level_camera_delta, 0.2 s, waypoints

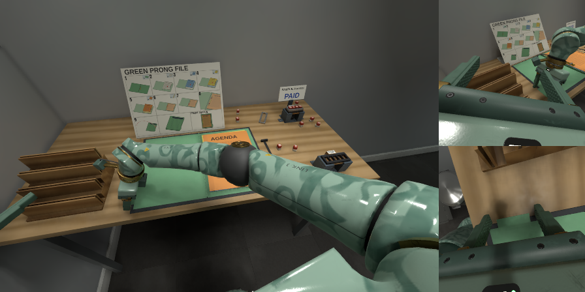R -306 534 285, -37 93 -6, -17 0 99, 77. L -453 313 189, 33 7 94, 88 35 -33, 110. Base. Head -22 46. Camera 547, 0 72 70, 100 0 0

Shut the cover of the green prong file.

R500504500500500500490 L500501500 B500500500
